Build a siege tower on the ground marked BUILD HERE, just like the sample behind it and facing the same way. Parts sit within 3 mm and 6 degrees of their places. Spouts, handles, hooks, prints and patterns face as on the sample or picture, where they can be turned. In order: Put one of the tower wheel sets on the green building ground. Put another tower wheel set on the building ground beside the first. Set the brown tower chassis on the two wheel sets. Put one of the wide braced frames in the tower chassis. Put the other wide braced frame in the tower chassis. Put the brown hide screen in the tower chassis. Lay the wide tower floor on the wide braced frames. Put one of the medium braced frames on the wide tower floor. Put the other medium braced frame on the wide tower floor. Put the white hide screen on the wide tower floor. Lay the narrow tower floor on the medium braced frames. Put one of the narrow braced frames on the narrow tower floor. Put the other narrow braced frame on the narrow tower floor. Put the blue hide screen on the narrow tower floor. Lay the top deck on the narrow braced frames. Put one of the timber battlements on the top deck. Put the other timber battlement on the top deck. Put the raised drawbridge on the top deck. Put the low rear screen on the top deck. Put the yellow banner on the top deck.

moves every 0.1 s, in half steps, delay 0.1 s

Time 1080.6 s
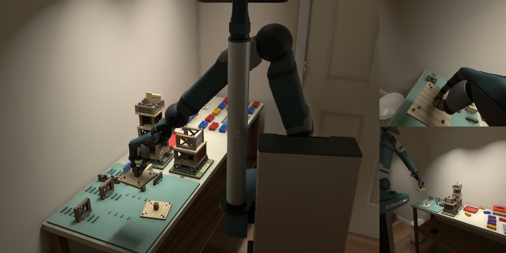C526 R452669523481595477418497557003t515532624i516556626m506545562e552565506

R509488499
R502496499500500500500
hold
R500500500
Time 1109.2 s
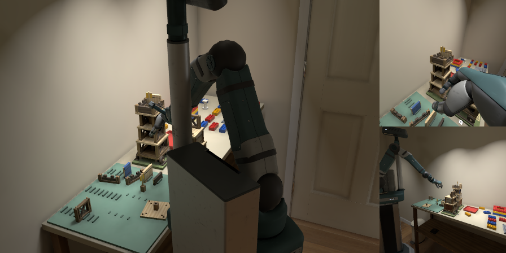C526 R458668588440579511516498599013t516527624i515567625m506543574e521572494

hold
hold
B502500502
B507500508
B515500516
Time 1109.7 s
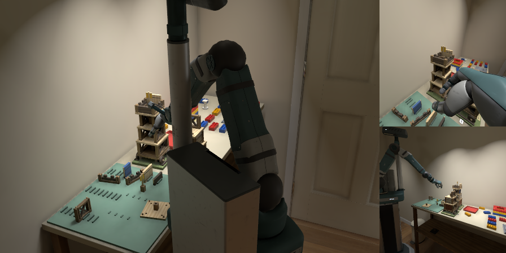C526 R458668587440579511516499599013t516527624i515567625m506543574e521572494

R503500501500500500500 B523500525
R500500500 B531501532
R500500500 B538501540
B545502546
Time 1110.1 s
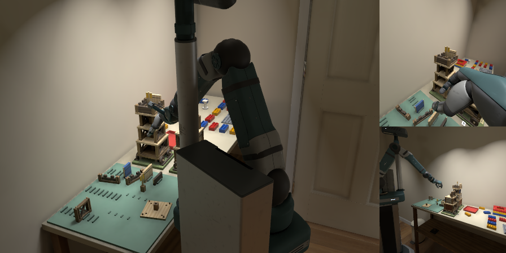C526 R456668587439579507509499600013t516527624i515567625m506543574e525572499

B550502553
R500500500 B555503559
B560503565
B565504569
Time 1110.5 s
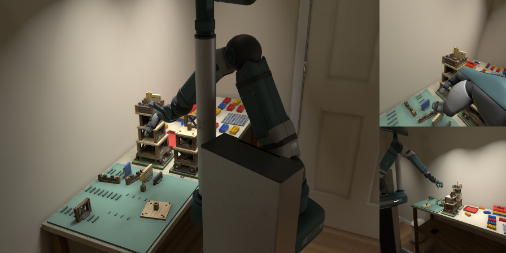C526 R452668587439579497494499600013t516527624i515567625m506543574e534572510

R500500500 B568504573
B571505576
B572505578
B573506579
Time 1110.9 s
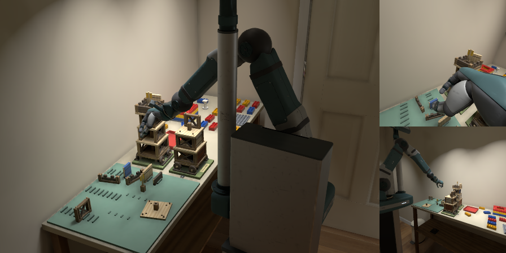C526 R447668586441579484472499596013t516527624i515567625m506543574e544572528

B573506578
B573505576
B571505574
B568505573
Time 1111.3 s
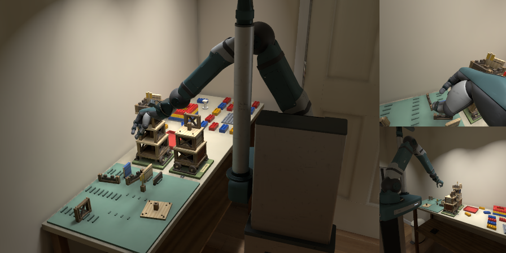C526 R442668583446579471451499587013t516527624i515567625m506543574e549572550

B565505570
B561504564
B557504559
B551503554
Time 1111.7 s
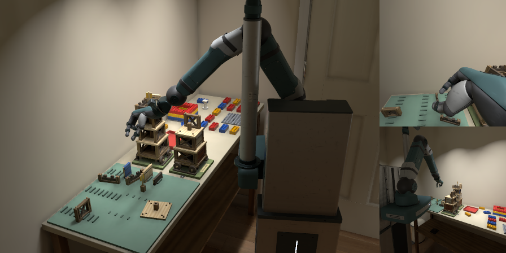C526 R438668580454579460433499575013t516527624i515567625m506543574e550572570

R499500498 B546503548
B539503541
B532502533
B524502523
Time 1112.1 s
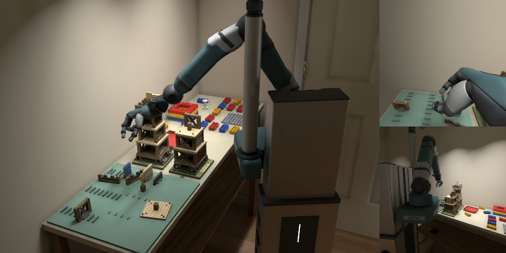C526 R436668577460579453423499564013t516527624i515567625m506543574e548572584

R502498499 B517501515
R501498502 B510501509
hold
hold
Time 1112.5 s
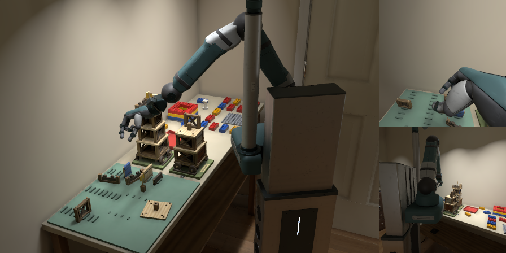C526 R435668577463579451420499560013t516527624i515567625m506543574e547572590

hold
hold
hold
hold
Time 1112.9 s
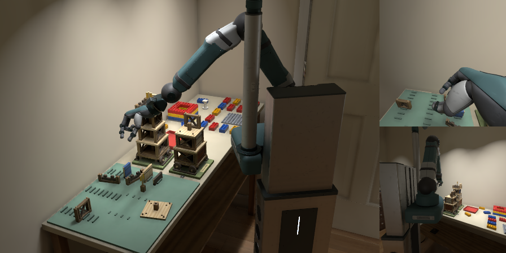C526 R435668577463579452420499560013t516527624i515567625m506543574e547572590

hold
hold
hold
R488510488500498500500 B500500500
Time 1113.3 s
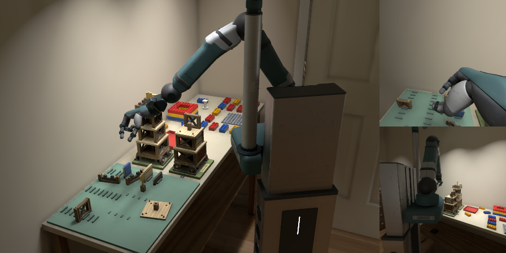C526 R435668577463579451420499559013t516527624i515567625m506543574e546572590

R474522476500496500500
R456536461500494500500
R446544451500492500500
R440550445500490500500
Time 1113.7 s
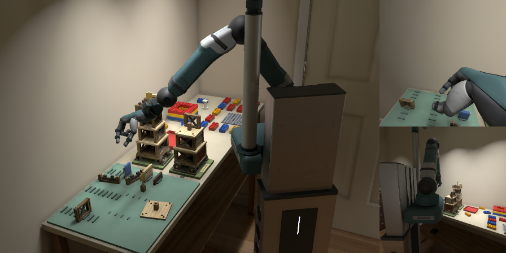C526 R430672572464579450418499557013t516527624i515567625m506543574e540576588

R438550441501490502500
R437552440501490502500
R438552441499492503500
R438552441498492501500
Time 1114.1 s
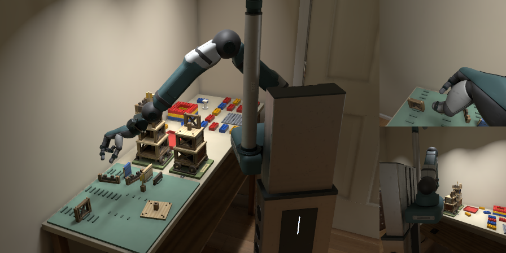C526 R417683559468580449414499551013t516527624i515567625m506543574e527587583

R436552442500492500500
R438552441501492502500
R440552445499494503500
R453556456499496503500
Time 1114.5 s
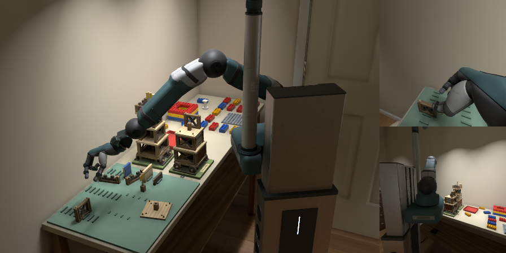C526 R403694547471580447411499546013t516527624i515567625m506543574e515602578

R468560470
R483552487500498500500
R494540497
R500522500
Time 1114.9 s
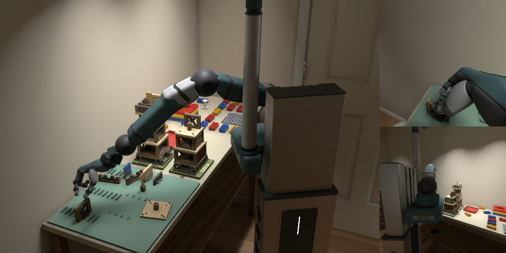C526 R396706540473580446410498543013t516527624i515567625m506543574e509617574

hold
hold
R501500502
hold
hold
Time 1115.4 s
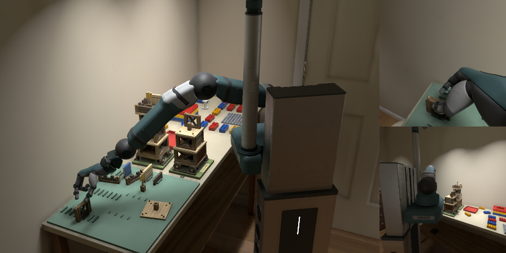C526 R396709540472580446410498543013t516527624i515567625m506543574e508619574

hold
hold
R501498502
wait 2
R500500500
R498506501
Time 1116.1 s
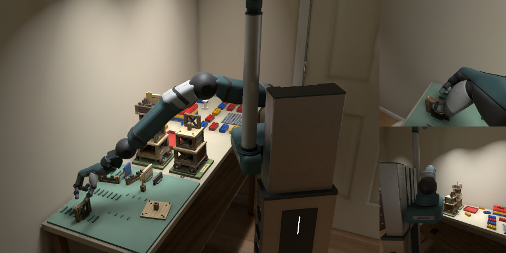C526 R396709540472580446410498543013t516527624i515567625m506543574e508619574

R498518501
R500526500
R500528500
R500520500
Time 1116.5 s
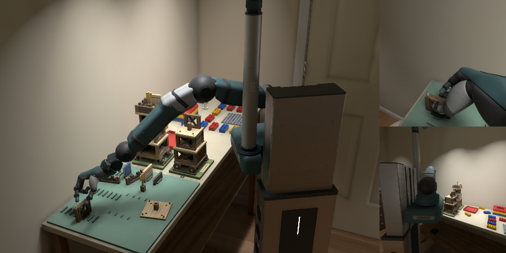C526 R396713540472580446410498543013t516527624i515567625m506543574e507621574

R500510500
hold
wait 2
Rt499505500i500495500
hold
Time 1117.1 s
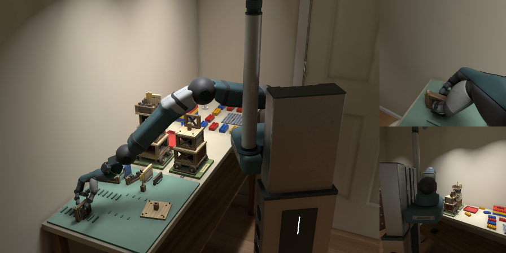C526 R396715540472580446410498543013t516527624i515567625m506543574e506623574

Rt499505500i500495500
Rt500505500i500494500
Rt500505500
Rt501505500i501494500
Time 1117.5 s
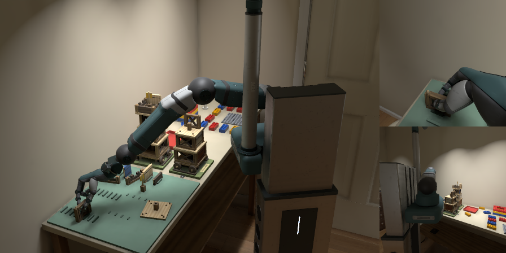C526 R396715540472580446410498543004t515533625i515561626m506543574e506623574

Rt500501499i500497499
Rt500505498i501494498m500500499
Rt501509497i502491497m500500497
Rt501510497
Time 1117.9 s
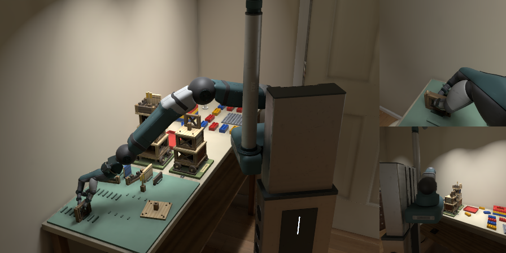C526 R396715540472580446410498544001t515534624i516558626m506543574e506623574

R501490502t501510497i501491497m500500497
R501476502m500500497
R505460504m500500497
R513448511500502500500m500500497
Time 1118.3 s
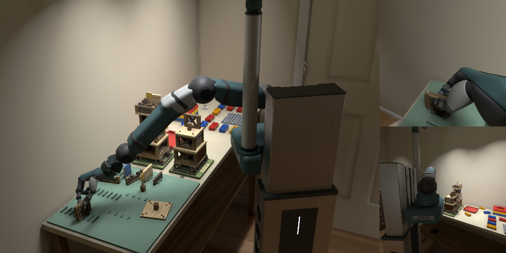C526 R396713540472580446410498544000t515535624i516557626m507543570e507622574

R530442524
R549438541500504500500m500500497
R563438551500506500500
R569440555500506500500m500500497
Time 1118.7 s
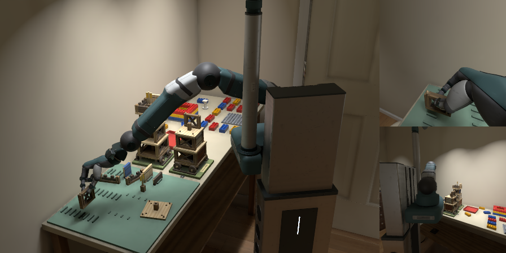C526 R401701545471579447411498545000t515535624i516557626m507544567e512608577

R569442555500506500500
R566444554500506500500
R557452546500506500500m500501498
R544464535499504498500
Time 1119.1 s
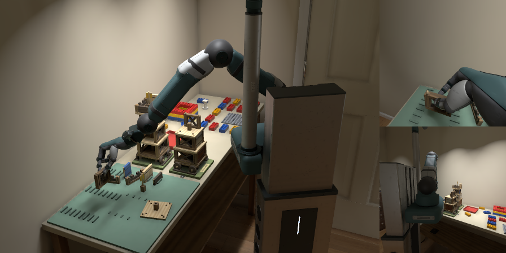C526 R416689557468579448413497550000t515535624i516557626m507544564e523591582

R526478520501502497500
R510490508
hold
hold
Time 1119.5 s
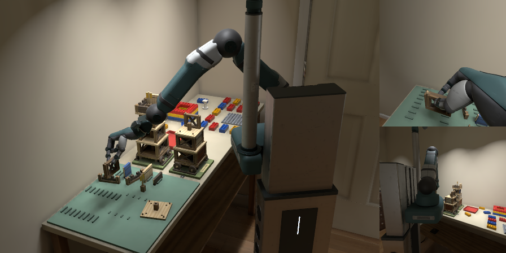C526 R422683562467579449414498552001t515535624i516557626m507545563e529585584

hold
B498500498
B494500494
B487500488
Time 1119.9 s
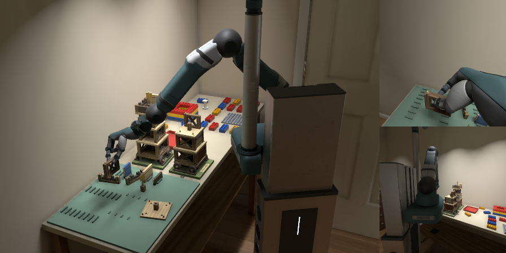C526 R422684562467580449415498552001t515535624i516557626m507545563e529585584

B480500482
B472501476
R502500499 B465501470
R501500502 B459501466
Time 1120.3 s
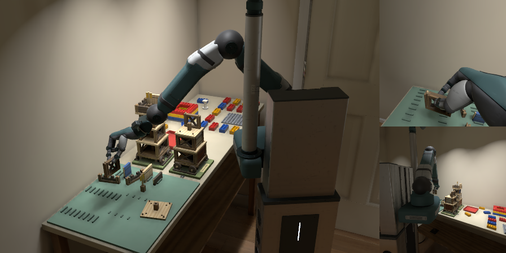C526 R422684564464579451418498557001t515535624i516557626m507545563e530585580

B454501461
R501500502500502500500 B449502454
B444503448
B439503445
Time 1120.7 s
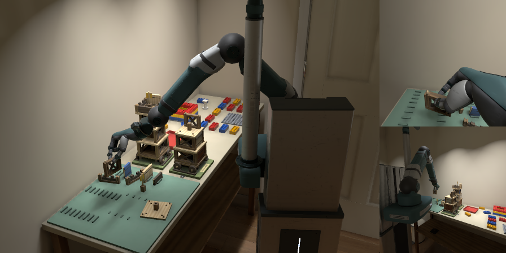C526 R422684564458579456426498567001t515535624i516557626m507545563e532585567

R500498500500500500500 B435503443
B432504439
B430504435
B428504435
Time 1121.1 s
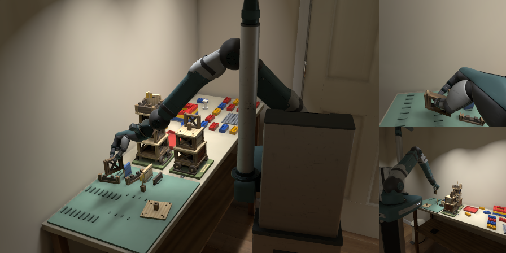C526 R423683566451579465439498580001t515535624i516557626m507545563e532585550

B426505434
B425505432
B426505434
B427505436
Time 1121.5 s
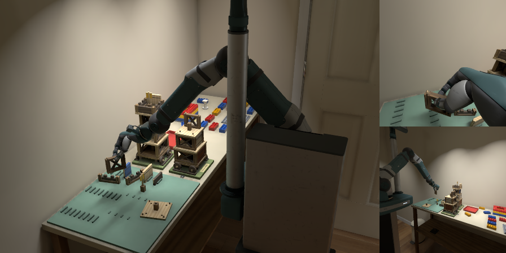C526 R425683567445579475456498590001t515535624i516557626m507545563e528585530

B428505437
Rt502509498 B431504439
B434504442
B438504444
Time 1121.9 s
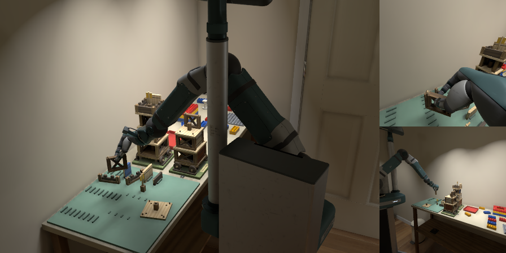C526 R426683568441579486474498597001t515535624i516557626m507545563e520585512

B441504447
R500500500 B446503453
B451503459
B457502463
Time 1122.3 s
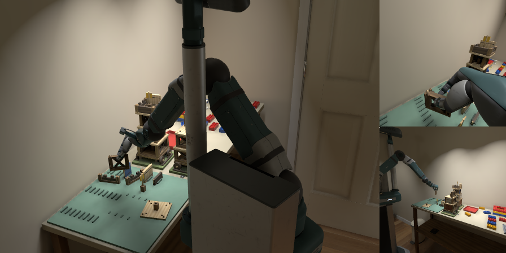C526 R427683568439579495489498599001t515535625i516557626m507545563e512585498

R501500502 B464502469
R500500500 B470501476
B477501482
R499500498 B483501488
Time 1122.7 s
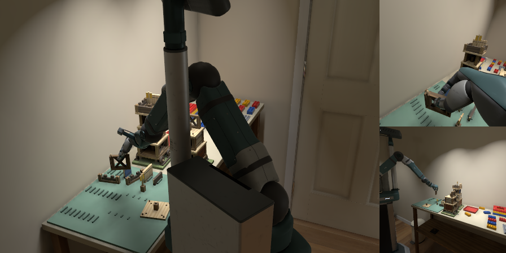C526 R428684569439579501499498600001t515535625i516557626m507545563e505585490

B491501493
hold
hold
hold
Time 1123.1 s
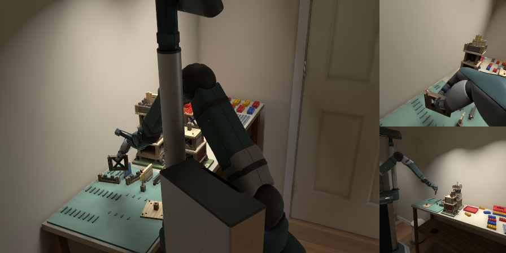C526 R427684568439579502500498600001t515535625i516557626m507545563e502585488

hold
hold
hold
hold
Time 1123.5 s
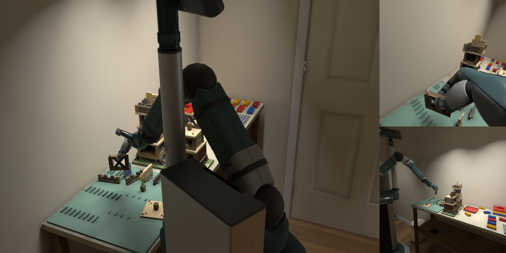C526 R428684568439579502500498600001t515535625i516557626m507545563e502585488

hold
hold
R516494511500504500500 B500500500
R536486525500508500500
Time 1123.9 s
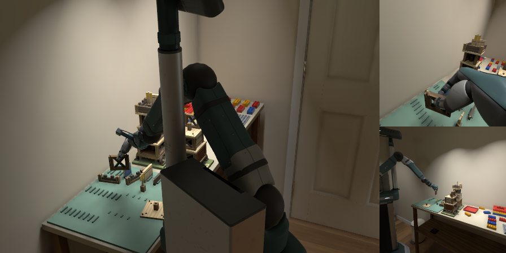C526 R428684569439579502501498600001t515535625i516557626m507545563e502585488

R556476541500512500500
R571470551500516500500
R581468559500518500500
R585468562500518500500
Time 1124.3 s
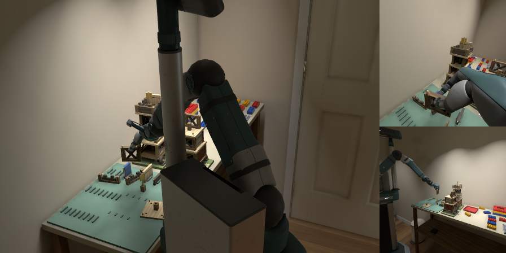C526 R441678578439579508510498599001t515535625i516557626m507545563e507583489

R585468562500518500500
R585468562500518500500
R586466563502518499500
R587466562502516499500
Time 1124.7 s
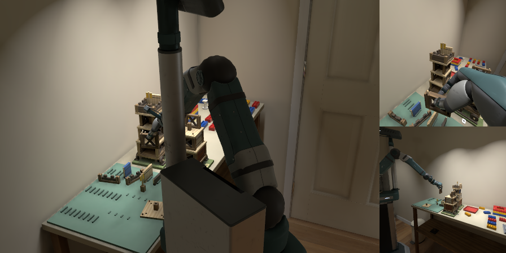C526 R458672591441579515523499597001t515535625i516557626m507545563e515581490

R586468563500516500500
R585468562500518500500
R585468562500516500500
R586470561500516500500
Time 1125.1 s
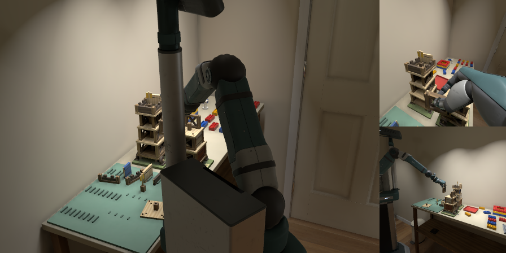C526 R475665605443579523535498594001t515535625i516557626m507545563e521581493

R579486556500514500500
R567506547500512500500
R539526528
R518534510
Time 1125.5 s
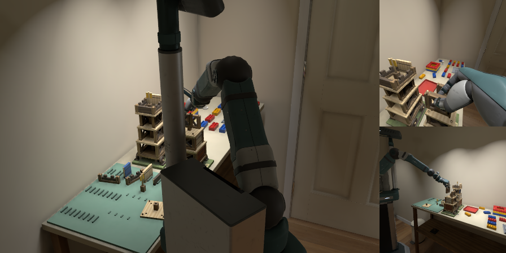C526 R489663616446579528544499590001t515535625i516557626m507545563e525583497

R507526500
hold
R502502499500500500500
hold
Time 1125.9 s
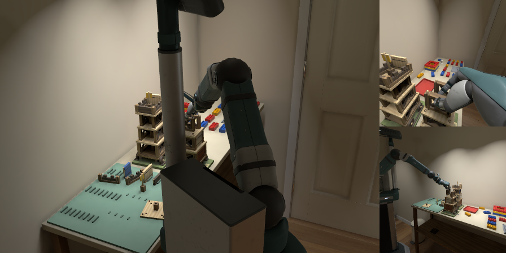C526 R491668616446579528544498590001t515535625i516557626m507545563e525585500

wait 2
R500502500
R500508500
R500510500
R499508498
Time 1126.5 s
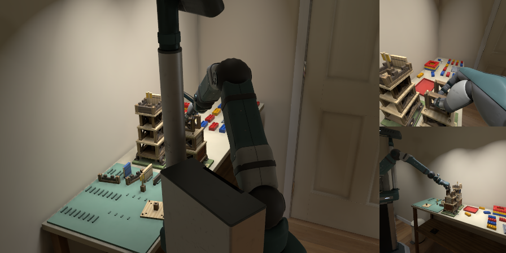C526 R491669616446579528544498590001t515535625i516557626m507545563e525586500

R499506498501502502500
R500510500
R500512500500500500500
R500512500
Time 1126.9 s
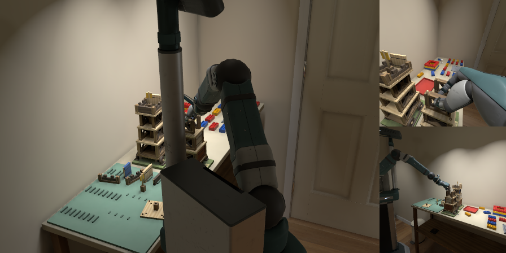C526 R490670616445579529545499590001t516535625i516557626m507545563e525586501

R500508500t500509497
hold
hold
R500500500
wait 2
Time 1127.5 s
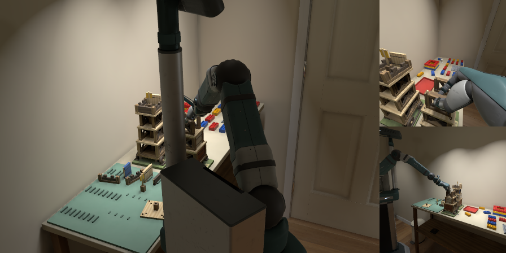C526 R490672616446579528544498590001t516535624i516557626m507545563e525587501

hold
R500500500
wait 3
Rt500506498i501494498
R500502500t500502499i500498499
R500504500t500499500i500501500
R502504499t500497500i500503500
Rt500495500i499506500m500500501
R500500500t500494500i499507500m500500502
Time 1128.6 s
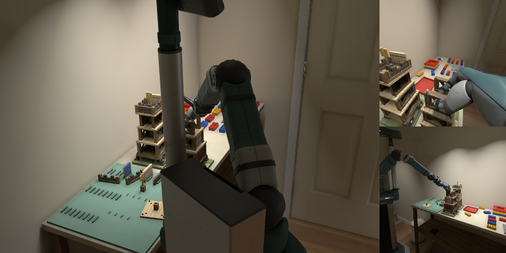C526 R490672616446579528544499590004t515533624i516560626m507545563e525587501

Rt500497500i500504500m500499507
Ri500501500m500499505
Rm500498505
Rm500499504
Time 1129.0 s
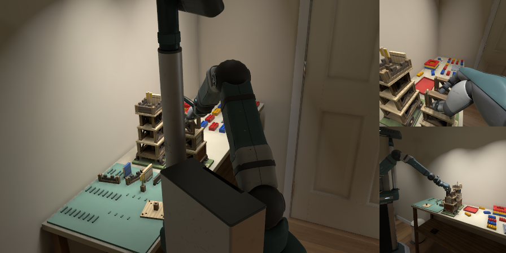C526 R490672616446579528544499590010t515529624i515565626m507543569e525587501

R500494500
R500476500
R497458499499498498500m499501502
R489444497501494495500
R478446494503486489500
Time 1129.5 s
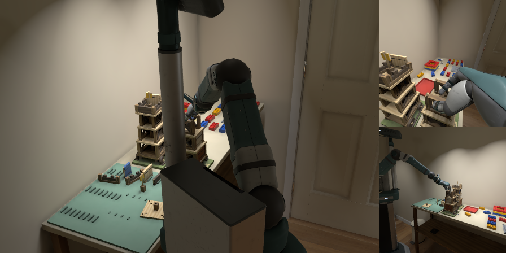C526 R490668617446579528544499590010t515529624i515564626m507543572e525585500

R465472495503480482500m500500501
R455500494503474477500m500500501
R452522493502472476500
R451526492505472476500
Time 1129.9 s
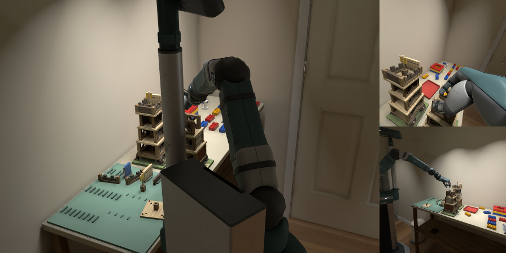C526 R484662615452585523531492595010t515529624i515564626m506543574e523584498

R448528491505472476500
R449528493505470476500
R449528493506470475500
R450528490507470477500
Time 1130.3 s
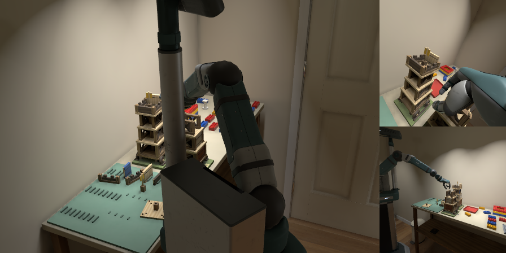C526 R474668613464592517508485599010t515529624i515564626m506543574e519588500

R450528490507470477500
R450530490506472478500
R448528491506472478500
R450528490507470477500
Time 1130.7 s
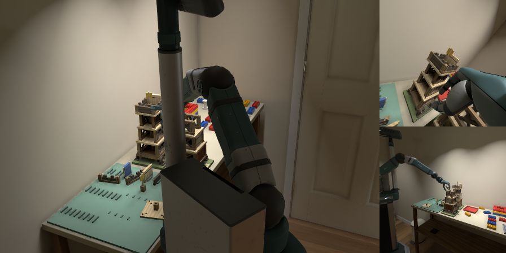C526 R464674612477596515484481597010t515529624i515564626m506543574e514592503

R450528490507470477500
R450528490508470479500
R450530490508470479500
R452530489508470479500
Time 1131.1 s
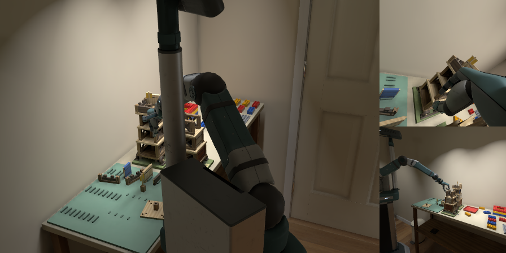C526 R454680610490598517460481590010t515529624i515564626m506543574e509597505

R451530487508470479500
R450530490510470478500
R450528490510470478500
R452530489508470479500
